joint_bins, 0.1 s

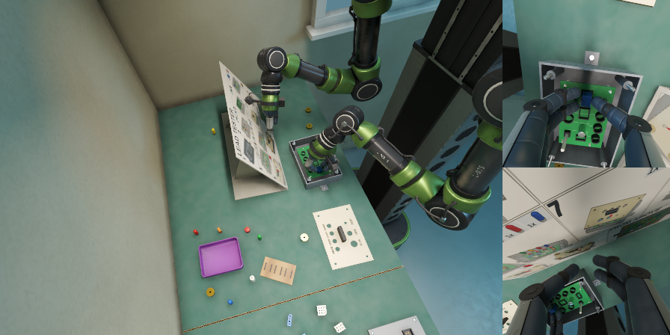R joints 17 -18 139 40 -106 120, 339 -228 122, 0 0 -100, -50 -86 0, 19, tips 0 -19 145, 12 18 147, -12 18 147. L joints -68 -16 125 -33 -89 -124, 245 -35 47, -4 1 -100, 99 -10 -4, 17, tips 0 17 145, 12 -17 147, -12 -17 147. Torso joints 608. Base. Camera 592 390 926, -12 -51 -85, -92 38 -9

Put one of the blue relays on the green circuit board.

128 128 128 128 128 128 39 128 128 128 128 128 128 128 128 128 128 128 128 128 128 128 47 128 128 128 128 128 128 128 128 128 128 128 128 128
